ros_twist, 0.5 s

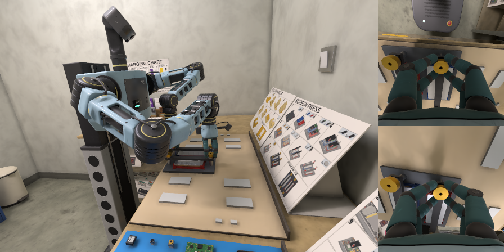R 427 -50 75, 0 0 -100, 17 -98 0, 12, tips 19 -14 131, 19 13 131, -19 13 131, -19 -14 131. L 238 46 74, 0 0 -100, -6 100 0, 12, tips 19 14 131, 19 -14 131, -19 -13 131, -19 12 131. Base. Camera 494 -720 410, -21 93 -29, 98 19 -9

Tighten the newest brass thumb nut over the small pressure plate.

right_twist: {linear: {x: 0.000, y: 0.000, z: 0.000}, angular: {x: 0.01, y: 0.00, z: 2.15}}
right_gripper: {position: 0.018}
right_thumb: {thumb_x: 0.001, thumb_y: 0.000, thumb_z: 0.001}
right_index: {index_x: 0.000, index_y: -0.001, index_z: 0.000}
right_middle: {middle_x: 0.000, middle_y: -0.001, middle_z: 0.000}
right_ring: {ring_x: 0.000, ring_y: 0.000, ring_z: 0.000}
left_twist: {linear: {x: 0.001, y: 0.001, z: 0.000}, angular: {x: 0.00, y: 0.00, z: 2.16}}
left_gripper: {position: 0.017}
left_thumb: {thumb_x: -0.002, thumb_y: -0.002, thumb_z: 0.000}
left_index: {index_x: 0.000, index_y: 0.002, index_z: 0.000}
left_middle: {middle_x: 0.000, middle_y: 0.001, middle_z: 0.000}
left_ring: {ring_x: 0.000, ring_y: -0.002, ring_z: 0.001}
cmd_vel: {linear: {x: 0.000, y: 0.000}, angular: {z: 0.000}}
